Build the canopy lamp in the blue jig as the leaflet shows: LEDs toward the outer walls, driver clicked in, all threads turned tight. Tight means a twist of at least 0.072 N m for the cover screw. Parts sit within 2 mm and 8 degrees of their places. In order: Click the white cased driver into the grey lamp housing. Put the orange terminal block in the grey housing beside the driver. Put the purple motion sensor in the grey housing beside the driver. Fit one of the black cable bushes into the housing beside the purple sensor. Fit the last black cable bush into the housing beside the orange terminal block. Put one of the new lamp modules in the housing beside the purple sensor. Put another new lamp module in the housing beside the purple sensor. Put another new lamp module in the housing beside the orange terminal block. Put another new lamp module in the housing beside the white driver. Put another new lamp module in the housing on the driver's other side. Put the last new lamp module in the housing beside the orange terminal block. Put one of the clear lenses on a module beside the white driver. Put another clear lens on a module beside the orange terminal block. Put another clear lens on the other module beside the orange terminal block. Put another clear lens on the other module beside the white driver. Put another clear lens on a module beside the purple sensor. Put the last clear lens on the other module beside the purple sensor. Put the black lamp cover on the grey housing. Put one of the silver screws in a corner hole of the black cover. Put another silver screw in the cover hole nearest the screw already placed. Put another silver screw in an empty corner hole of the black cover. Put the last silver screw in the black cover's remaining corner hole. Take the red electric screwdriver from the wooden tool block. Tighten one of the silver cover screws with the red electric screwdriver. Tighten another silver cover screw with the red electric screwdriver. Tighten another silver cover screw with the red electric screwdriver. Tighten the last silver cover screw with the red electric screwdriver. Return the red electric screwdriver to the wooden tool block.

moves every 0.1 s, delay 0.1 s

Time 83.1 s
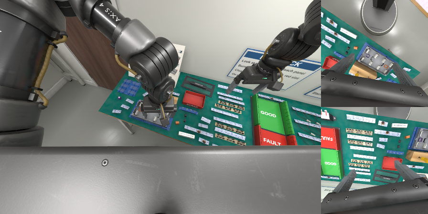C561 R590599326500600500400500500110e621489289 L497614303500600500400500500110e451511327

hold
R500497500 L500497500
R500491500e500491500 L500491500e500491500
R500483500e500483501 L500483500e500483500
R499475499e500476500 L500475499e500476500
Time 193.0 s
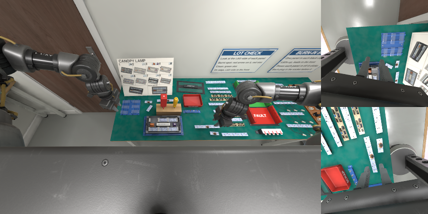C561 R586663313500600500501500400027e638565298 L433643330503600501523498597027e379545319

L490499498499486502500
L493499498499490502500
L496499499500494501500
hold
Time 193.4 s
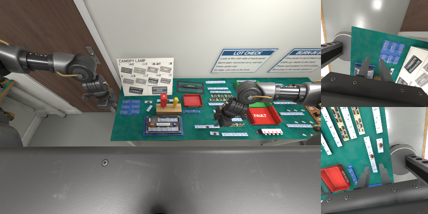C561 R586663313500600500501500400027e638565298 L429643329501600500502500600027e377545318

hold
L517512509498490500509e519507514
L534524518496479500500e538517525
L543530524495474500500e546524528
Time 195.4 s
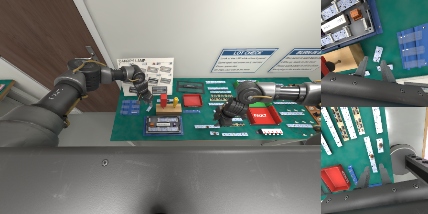C561 R586663313500600500501500400027e638565298 L477679356515598491416517551036e425577331

hold
L499518501500501500500
L498535501
L498539499
L499528500
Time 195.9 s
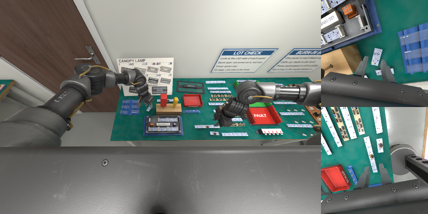C561 R586663313500600500501500400027e638565298 L476687356515598491416518551036e428582330

L500516500
L499507500
L500502500
hold
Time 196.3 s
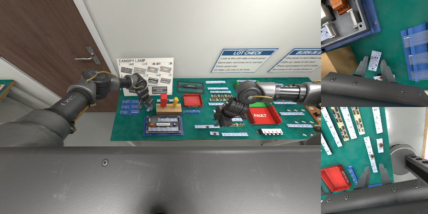C561 R586663313500600500501500400027e638565298 L476693356515598491416518551036e431587328

hold
L500500500500500500483
hold
hold
hold
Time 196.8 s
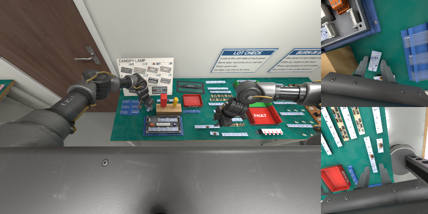C561 R586663313500600500501500400027e638565298 L476694356515598491416518551031e431587328

hold
hold
L500500500500500500494
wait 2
L500492500
L500482500
L500464500
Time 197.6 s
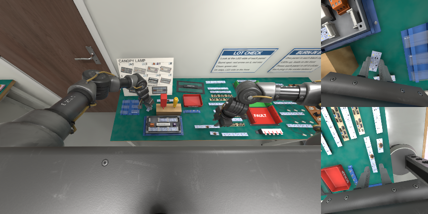C561 R586663313500600500501500400027e638565298 L476693356515598491416518551024e431587328

L500451499e479467511
L500445497e478464510
L500449494499503500500e481466507
L499465492500515500500e494474507
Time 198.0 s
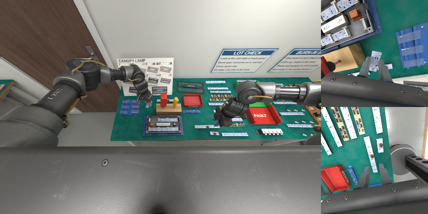C561 R586663313500600500501500400027e638565298 L477675355515599492416517551024e423575332

L499481492500529501500e507478506
L499492492500538502500
L499495493501540502500
L499496493502541501500
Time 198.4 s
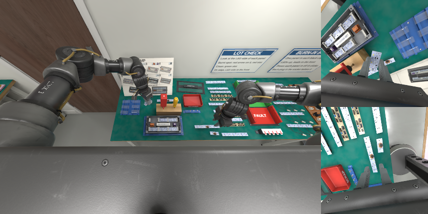C561 R586663313500600500501500400027e638565298 L476666352510599488438516576024e423566334

L498497492502540501500
L498497492501541501500e517484503
L498498491501541501500e515484502
L499498492502541500500e513485502
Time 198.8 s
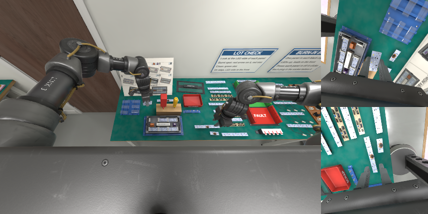C561 R586663313500600500501500400027e638565298 L476664349501599486490514599024e430561336

L499499491502541500500e511486501
L499498491502541500500
L499498491501540499500
L499498491501541499500e502495500
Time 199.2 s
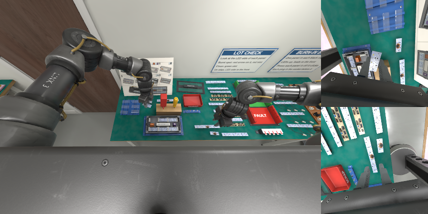C561 R586663313500600500501500400027e638565298 L475663346494599490546511588024e435555336

L499499492501541499500e501497500
L500499492501541499500e498502500
L500498492501541498500e492506500
L500498491500541498500e492505500
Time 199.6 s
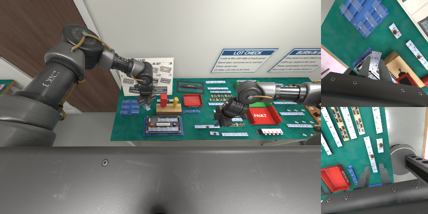C561 R586663313500600500501500400027e638565298 L475663342492600496587509548024e435553336

L500498492500541498500e495499500
L501499492500541498500e496500500
L501499492500541498500e495500500
L501499492500541499500e497498500
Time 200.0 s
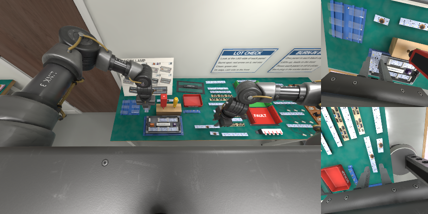C561 R586663313500600500501500400027e638565298 L475662339493600501599507492024e433554336

L501498493499541499500e495500500
L502498492499540498500e494500500
L502499492498540498500e495498500
L502498493499541499500
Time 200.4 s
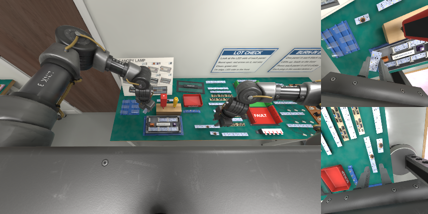C561 R586662313500600500501500400027e638565298 L476661336496600503579504439024e430553336

L502498493498541499500e497500500
Re500499500 L502498493498541499500e495502500
L503498491498540499500
L510494484499531500500
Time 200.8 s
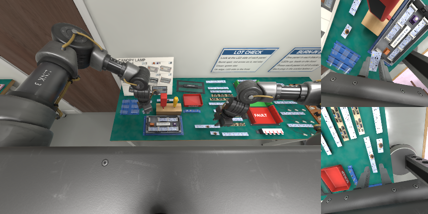C561 R586662313500600500501500400027e638564298 L476660333499600501533501406024e429552336

L518493475499520500500
L523496478500510500500
L521506487
L514515496
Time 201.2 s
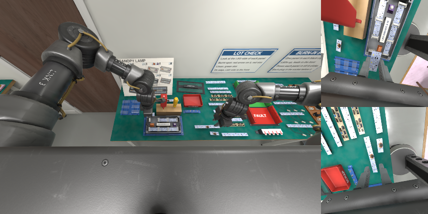C561 R586663313500600500501500400027e638565298 L483659325500600500501500400024e436552337

L506520502
L501524505
L500526507e499524497
L499528507500501500500e496529496
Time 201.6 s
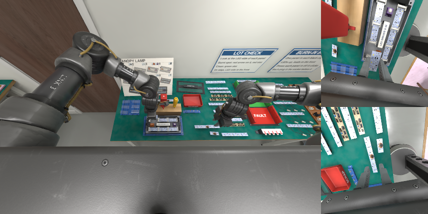C561 R586663313500600500501500400027e638565298 L486667325500600500501500400024e440559336

L499527507e497529495
L499527506e500524495
L500526506
L500518504
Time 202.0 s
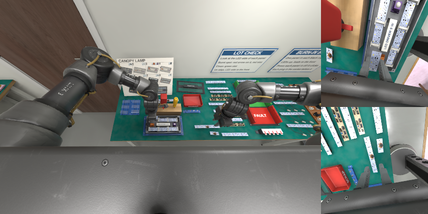C561 R586663313500600500501500400027e638565298 L486678328499600500500500400024e439569334

hold
L500501500
hold
hold
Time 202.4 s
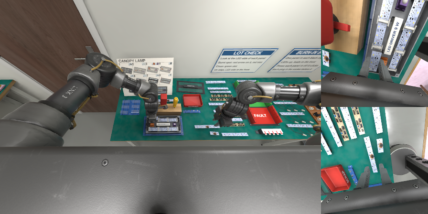C561 R586663313500600500501500400027e638565298 L486683329500600500500500400024e440573333

L500511500500499500500e499513496
L500522500e498525492
L500521500e499523493
L500512501
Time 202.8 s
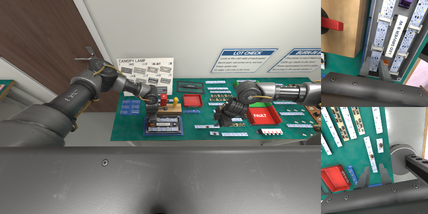C561 R586663313500600500501500400027e638565298 L486689329499600500501500400024e440578331

L501507500
L500507500
L500505500
hold
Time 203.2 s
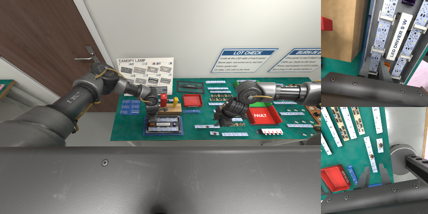C561 R586662313500600500501500400027e638565298 L486691329500600500500500400024e440581330

hold
L499503500500500500510
L499503500500500500503
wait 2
L500500500
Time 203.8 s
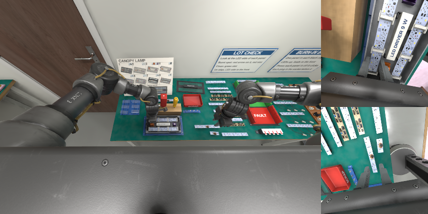C561 R586663313500600500501500400027e638565298 L486691329500600500500500400027e440582330

hold
hold
L500498500
L500496500
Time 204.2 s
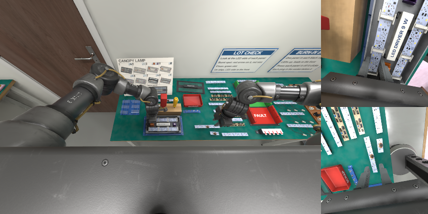C561 R586662313500600500501500400027e638565298 L486692329500600500500500400027e440582330

L500486500
L499475498500500500507
L495469491500500498500
L487471485500500496500
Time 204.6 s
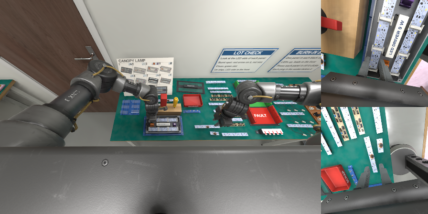C561 R586663313500600500501500400027e638565298 L486686329500600500501500400027e439578331

L475480492500500490500
L464489504500500484500
L456495514500500480500
L454497518500501480500
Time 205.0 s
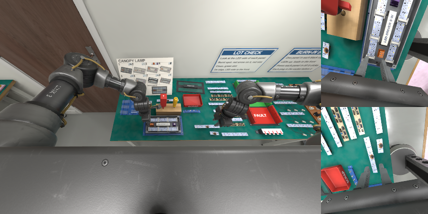C561 R586663313500600500501500400027e637565298 L477677326513599501501501400034e418572332

L456497520500501480500
L460496522500500482500
L460496530500500489500
L458497539
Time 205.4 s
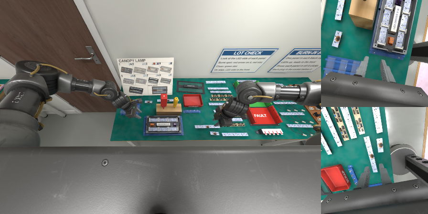C561 R586662313500600500501500400027e638565298 L461676334539592500500500400034e387572321

L467500536e495490499
L479504525
L491504512
L497503504
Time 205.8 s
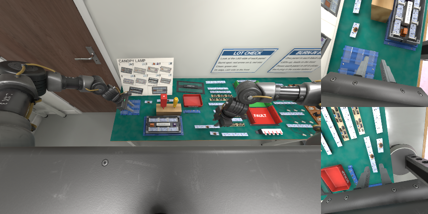C561 R586663313500600500501500400027e638565298 L447676347542591500500500400034e382569318

hold
hold
hold
L500518500500501500500
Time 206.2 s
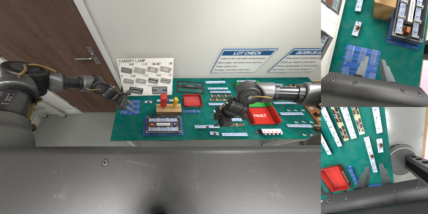C561 R586663313500600500501500400027e638565298 L446677349542591500500500400034e383570319

L500535499
L500538498500501500500
L500529500
L500516500
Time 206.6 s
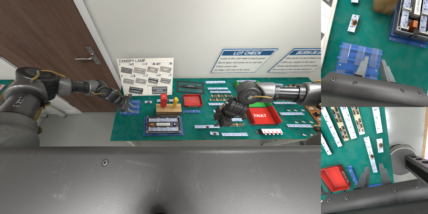C561 R586663313500600500501500400027e638565298 L446687348542591499498500400034e387577319

L500507499
hold
L500500500
L500500500500500500486
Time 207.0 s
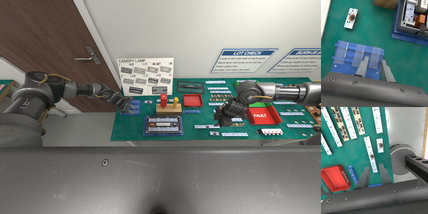C561 R586663313500600500501500400027e638565298 L446692348542591500498500400034e389580319

hold
hold
L500500500
hold
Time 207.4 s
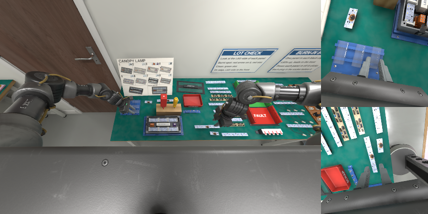C561 R586663313500600500501500400027e638565298 L446692348542591500498500400024e389581319

hold
L500492500
L500483499
L502470497
L507465492
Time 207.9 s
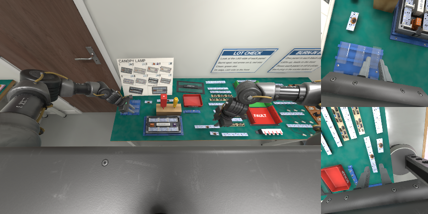C561 R586663313500600500501500400027e638565298 L446687348542591500498500400024e387578318

L516471484
L526485474499499500500
L538494469
L547498469500498500500
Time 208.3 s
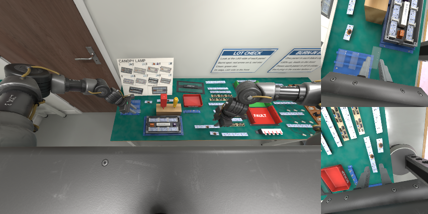C561 R586663313500600500501500400027e638565298 L454677341542591500500500400024e384572319

L547500475e524510511
L544500480e527509512
L544500485e531509513
L547500486e535511512
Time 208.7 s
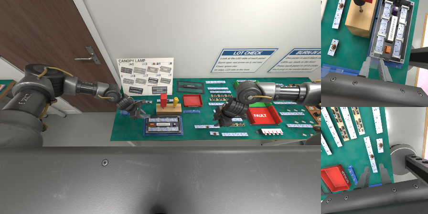C561 R586663313500600500501500400027e638565298 L472677331542591501501500400024e392576322

L550500487e540511512
L549500487e541510510
L547501490e540510508
L540502494e536508506
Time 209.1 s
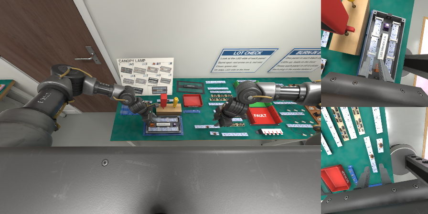C561 R586663313500600500501500400027e638565298 L492677325542591501501500400024e408580327

L524504501
L511505506500500499500
L502507511
L500507512
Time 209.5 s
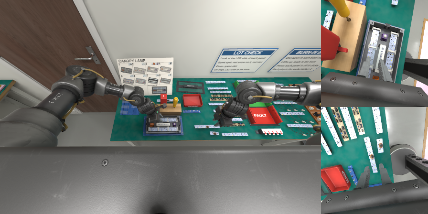C561 R586663313500600500501500400027e638565298 L501679326542591501501500400024e418583329

L500505509
hold
hold
hold
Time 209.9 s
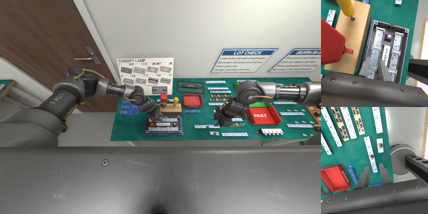C561 R586663313500600500501500400027e638565298 L501681329542591500501500400024e419584328

hold
L499510500
L499520499
L500520499
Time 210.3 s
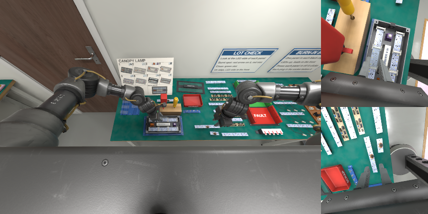C561 R586663313500600500501500400027e638565298 L501683329542591501501500400024e420584328

L500512499
L499507500
L499506499
hold
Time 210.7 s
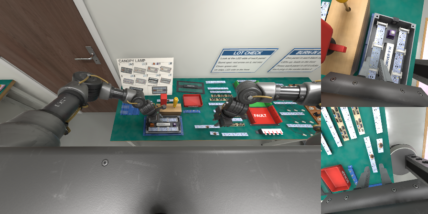C561 R586663313500600500501500400027e638565298 L501688329542591501501500400024e421588326

hold
hold
L500503500500500501510
L500503500500500501504
hold
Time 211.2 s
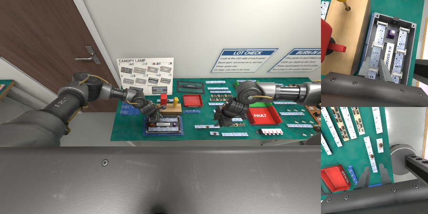C561 R586663313500600500501500400027e638565298 L501689329542591501501500400031e421589326

hold
hold
L500499500
hold
L499498500
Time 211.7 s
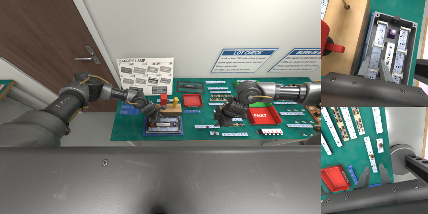C561 R586663313500600500501500400027e638565298 L501689329542591501501500400028e421589326

L496492500
L491481500
L486474494500500500506
L482473484500501502500
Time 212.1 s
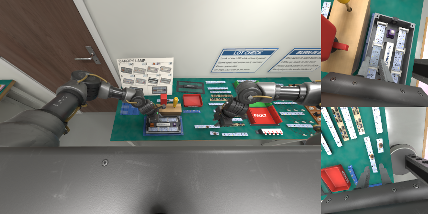C561 R586663313500600500501500400027e638565298 L500686329542591501501500400028e419586327

L473480483499501506500
L458489492499500511500
L446497501499500514500
L440500506500501516500e485478503
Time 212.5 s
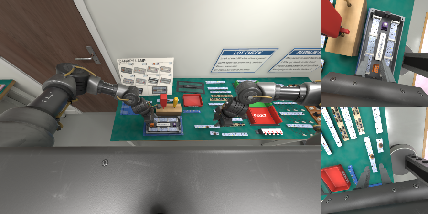C561 R586663313500600500501500400027e638565298 L489677324535594500500500400034e411579329

L441500508500501516500e490477504
L443499510500500516500
L448499514500500515500
L455499520500501514500
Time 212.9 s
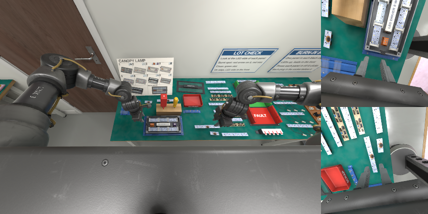C561 R586663313500600500501500400027e638565298 L465677327514599500500500400034e406570330

L464499529499501510500e495496499
L474498538e494499498
L483498546500500502500
L492498553
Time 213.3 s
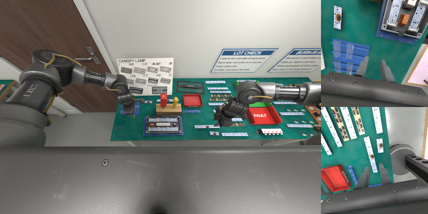C561 R586663313500600500501500400027e638565298 L450676338501600499499499400034e403567329

L498499549
L501501539
L500504524
L499504510
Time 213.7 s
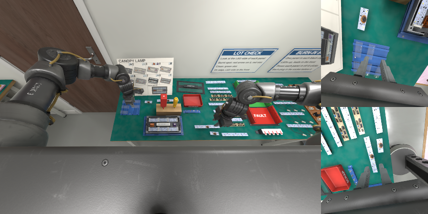C561 R586663313500600500501500400027e638565298 L448676357500600499499499400034e409567331

L499503502
hold
hold
hold
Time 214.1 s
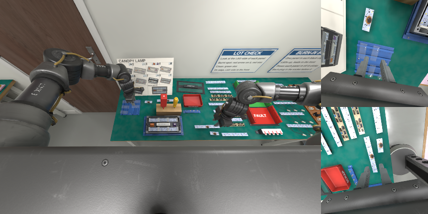C561 R586663313500600500501500400027e638565298 L448677360500600500499500400034e411568332

hold
L500519499500501500500
L500536499500503500500
L500539498
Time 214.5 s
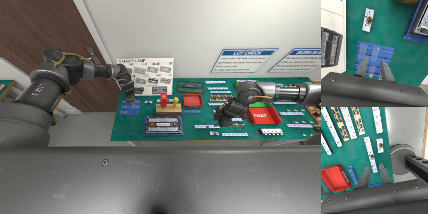C561 R586663313500600500501500400027e638565298 L448680360500600500498500400034e412569332

L501528500e507526493
L500516499e501518494
L500507499
hold
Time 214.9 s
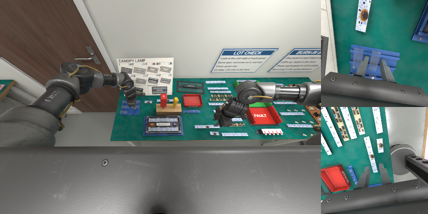C561 R586663313500600500501500400027e638565298 L448692359500600500496500400034e415580329

L500501500
L500501500500500500486
hold
hold
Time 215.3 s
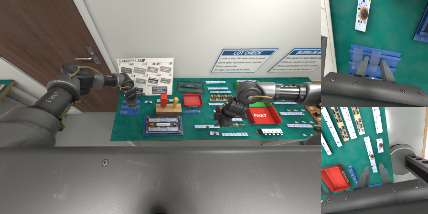C561 R586663313500600500501500400027e638565298 L448693360500600500496500400034e416580329

hold
hold
hold
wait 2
L500492500
